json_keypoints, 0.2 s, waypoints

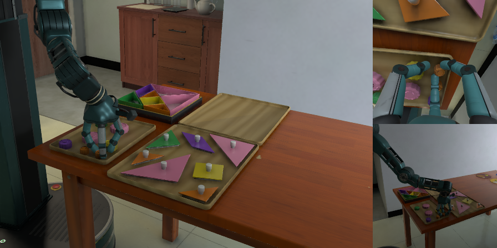R 408 -310 24, 0 0 -100, -60 -80 0, 26, tips 0 -21 152, 19 11 152, -18 11 152. Base. Camera 828 -1194 530, -19 90 -40, 97 23 4
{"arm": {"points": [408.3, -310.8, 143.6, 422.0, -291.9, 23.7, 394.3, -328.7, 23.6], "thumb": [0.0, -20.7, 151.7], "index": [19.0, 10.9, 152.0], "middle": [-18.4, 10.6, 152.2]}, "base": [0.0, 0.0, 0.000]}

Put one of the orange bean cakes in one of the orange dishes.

{"arm": {"points": [408.3, -310.9, 144.5, 416.8, -298.9, 24.6, 399.6, -321.9, 24.5], "thumb": [0.0, -18.4, 150.6], "index": [14.2, 8.1, 149.8], "middle": [-13.0, 8.0, 150.0]}}
